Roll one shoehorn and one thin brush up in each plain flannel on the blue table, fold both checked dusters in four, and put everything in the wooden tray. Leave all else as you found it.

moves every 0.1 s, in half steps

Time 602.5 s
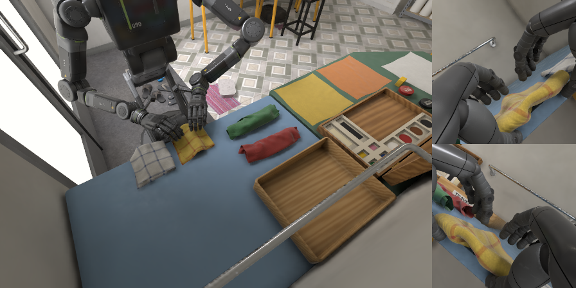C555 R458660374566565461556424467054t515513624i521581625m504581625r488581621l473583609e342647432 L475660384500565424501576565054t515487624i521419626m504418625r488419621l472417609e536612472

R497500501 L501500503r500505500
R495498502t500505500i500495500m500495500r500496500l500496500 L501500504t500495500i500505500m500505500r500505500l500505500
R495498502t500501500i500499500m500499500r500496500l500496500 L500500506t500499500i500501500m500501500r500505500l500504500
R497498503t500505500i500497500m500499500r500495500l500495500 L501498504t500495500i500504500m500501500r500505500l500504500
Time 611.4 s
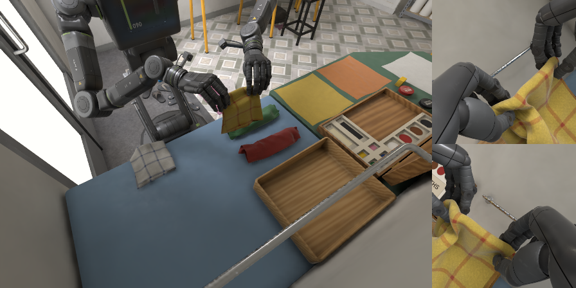C555 R503610366562569464560428465002t516540622i521558625m504556625r487552622l472554609e388629388 L525610379499569428500572569001t517459622i522443626m504443624r487448622l472446609e553575501

hold
hold
hold
hold
hold
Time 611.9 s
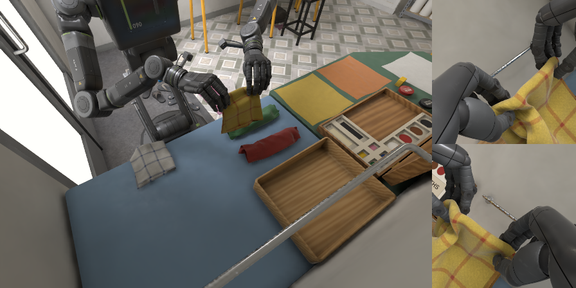C555 R503610366562569464560428465002t516540622i521558625m504556625r487552622l472554609e388629388 L525610379499569428500572569001t517459622i522443626m504443624r487448622l472446609e553575501

L503496503t500494498i499509497
L505496504t499496499i499507498m500501500
L506496506t499498500i499506498
L508498507t498499500l500501500
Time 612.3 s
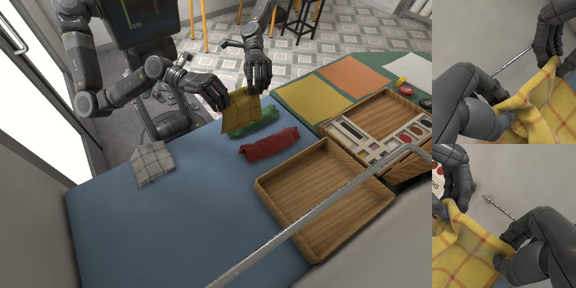C555 R503610365562569464560428465002t516540622i521558625m504556625r487552622l472554609e388629388 L526610379499569428500572569002t517460623i522443626m504443625r487448622l472446609e553575502

L508498507t499499500i499506498r500501500
L508496507t499499500
L506496506t499499500i499505499
L506498506t498499500
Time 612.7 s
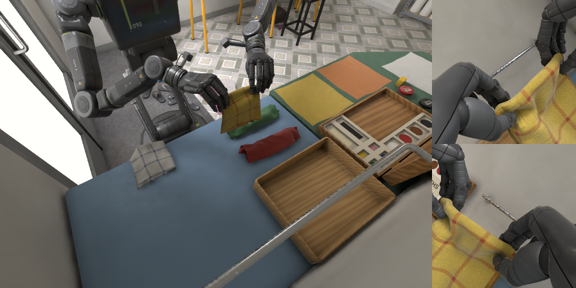C555 R503610365562569464560428465002t516540622i521558625m504556625r487552622l472554609e388629388 L527610380499569428500572569003t517462624i521444626m504444625r487449622l472447609e553575503

L504498506r500501500l501501500
L504498506m500501500
L502496505
L502498505l500501500
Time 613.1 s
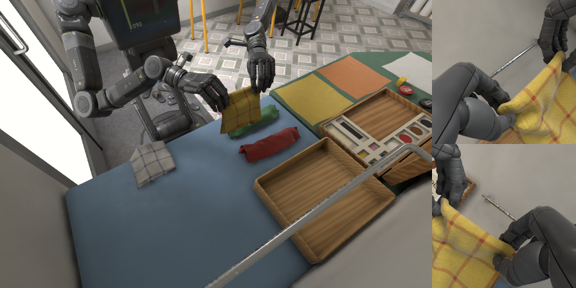C555 R503610365562569463560428465002t516540622i521557625m504556625r487552622l472554609e388629388 L528610381499569428500572569003t516463624i521445626m504444625r487450622l473448609e553575505

Lr500501500
L499498502
hold
hold
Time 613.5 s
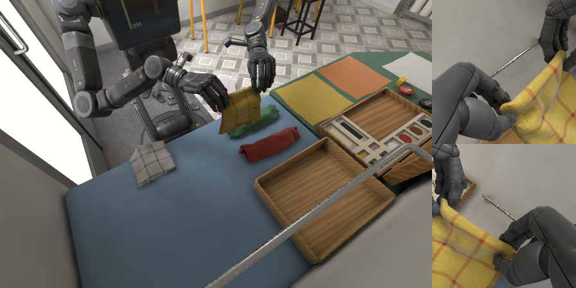C555 R503610365562569463560428465002t516540622i521557625m504556625r487552622l472554609e387629388 L529610381499569428500572569003t516463624i521445626m504444625r487451622l472449609e553575505

hold
hold
hold
hold
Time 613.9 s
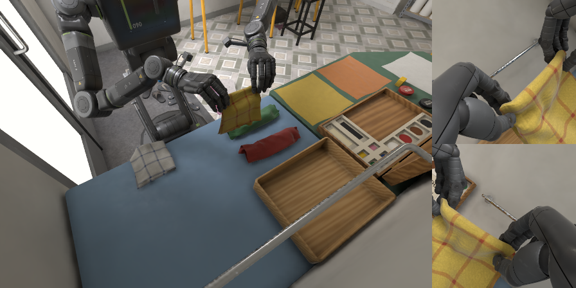C555 R503610365562569463560428465002t516540622i521557625m504556625r487552622l472554609e387629388 L529610381499569428500572569003t516463624i521445626m504444625r487451622l472449609e553575505

L494496498t500496499i500505498m500501500
L492496497t500494498i500506498
hold
hold
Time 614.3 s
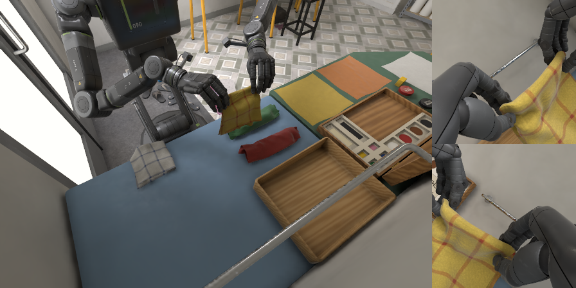C555 R503610365562569463560428465002t516540623i521557625m504556625r487552622l472554609e387629388 L528610381499569428500572569002t516462624i521446626m504445625r487451622l472449609e553575504

L496498501
hold
hold
hold
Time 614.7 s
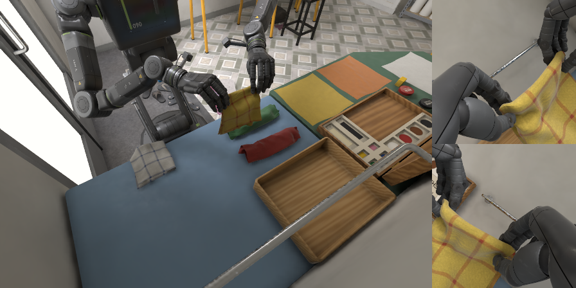C555 R503610365562569463560428465002t516540623i521557625m504556625r487552622l472554609e387629388 L528610381499569428500572569002t516462624i521446626m504445625r487451622l472449609e553575504

hold
L493496502
hold
hold
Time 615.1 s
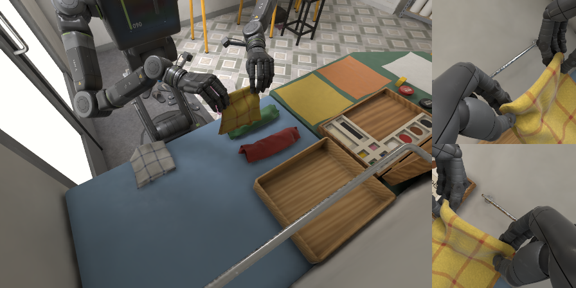C555 R503610365562569463560428465002t516540623i521557625m504556625r487552622l472554609e387629388 L528610381499569428500572569002t516462624i521446626m504445625r487451622l472449609e553575504

hold
hold
B504502500
B512507500
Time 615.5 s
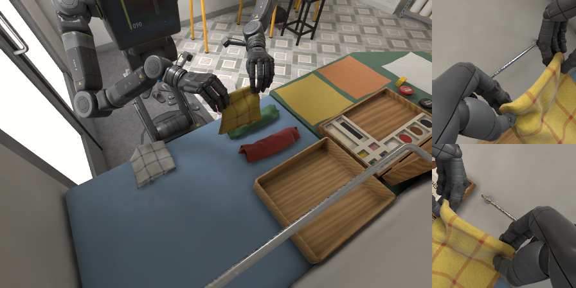C555 R503609365562569463560428465002t516540623i521557625m504556625r487552622l472554609e388629387 L528609381499569428500572569002t516462624i521446626m504445625r487451622l472449609e553575504

L501500498 B522514500
R506502496501500503500 B532520499
B542526499
B548530499
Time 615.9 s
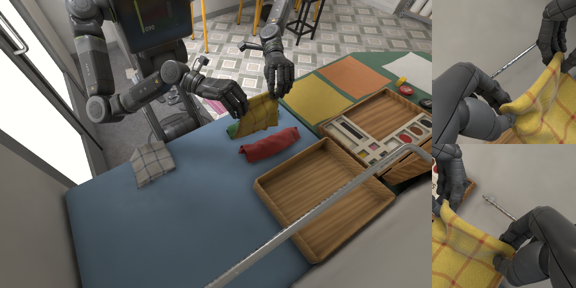C555 R520609356562570464560428465002t516540623i521557625m504556625r487552622l472554609e402629380 L544609372499569428500572569002t516462624i521446626m504445625r487451622l472449609e567575496

B551532499
B554533499
B553532499
B551531499
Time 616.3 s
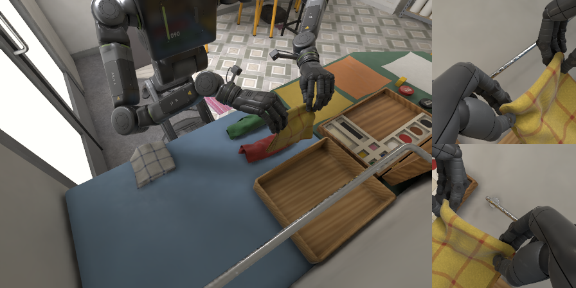C555 R544610343561570463560428464002t516540623i521557625m504556625r487552622l472554609e426629368 L569610359499569428500572569002t516462624i521446626m504445625r487451622l472449609e592575484

B546528499
B540525499
B531519499
B521513500
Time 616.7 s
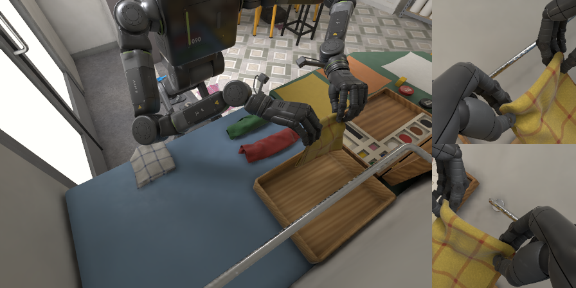C555 R561610335561570463560429464002t516540623i521557625m504556625r487552622l472554609e444629358 L586610350498569428501572569002t516462624i521446626m504445625r487451622l472449609e611575474

B511507500
hold
hold
R497498501
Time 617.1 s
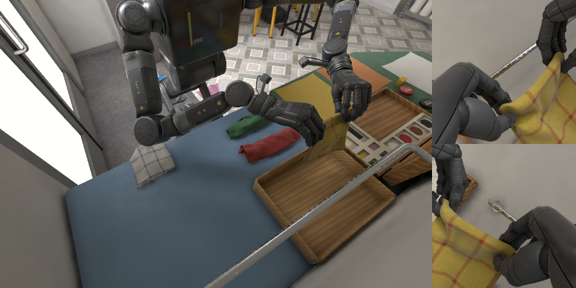C555 R562609334562570463560428464002t516540623i521557625m504556625r487552622l472554609e447629357 L586609350499569428501572569002t516462624i521446626m504445625r487451622l472449609e613575473

hold
hold
hold
hold
